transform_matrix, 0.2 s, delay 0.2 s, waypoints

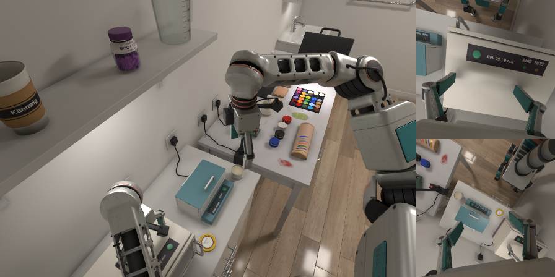R 522 -196 432, -3 -3 -100, -66 75 0, 119. L 678 128 220, 0 0 -100, 0 100 0, 144. Camera 369 259 946, 36 -62 -70, -87 -49 -2
right matrix: -0.752 -0.659 -0.028 0.522 -0.658 0.752 -0.026 -0.196 0.038 -0.001 -0.999 0.432; gripper: 0.119
left matrix: -1.000 0.000 0.000 0.678 0.000 1.000 0.000 0.128 0.000 0.000 -1.000 0.220; gripper: 0.144

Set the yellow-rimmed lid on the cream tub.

right matrix: -0.479 -0.878 -0.007 0.546 -0.877 0.479 -0.016 -0.154 0.017 -0.001 -1.000 0.348; gripper: 0.112
left matrix: -1.000 -0.001 0.000 0.678 -0.001 1.000 0.000 0.129 0.000 0.000 -1.000 0.220
